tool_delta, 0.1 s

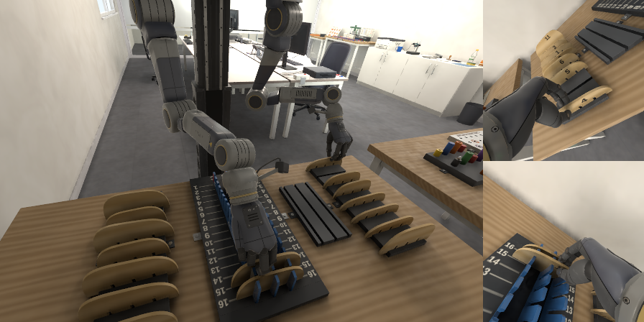R 69 442 257, 9 99 -12, 31 -14 -94, 1, tips 15 39 124, 24 55 125, 6 56 125, -10 43 56, -22 42 51. L 397 472 736, 1 100 -3, -30 3 95, 13, tips 15 -33 124, 24 -61 125, 6 -61 125, -10 -40 66, -21 -39 60. Base. Camera 517, 4 58 82, 100 -6 0

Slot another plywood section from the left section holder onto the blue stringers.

R500498507489500499499t501516494i498490496m500492496r500500500l500500500 L500500508500500500499t500499500m500500500l500500500 B500500500
